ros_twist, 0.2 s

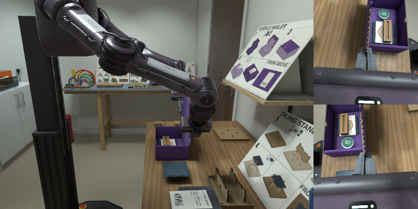R 552 -187 151, 1 67 -74, 100 -1 0, 2. L 555 138 150, -1 -67 -74, -100 2 0, 2. Base. Camera 382 -997 524, 3 96 -28, 100 -3 0

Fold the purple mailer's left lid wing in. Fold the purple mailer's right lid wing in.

right_twist: {linear: {x: -0.007, y: -0.002, z: 0.005}, angular: {x: 0.00, y: 0.00, z: 0.00}}
right_gripper: {position: 0.000}
left_twist: {linear: {x: -0.004, y: 0.003, z: 0.005}, angular: {x: 0.00, y: 0.00, z: 0.00}}
left_gripper: {position: 0.000}
cmd_vel: {linear: {x: 0.000, y: 0.000}, angular: {z: 0.00}}
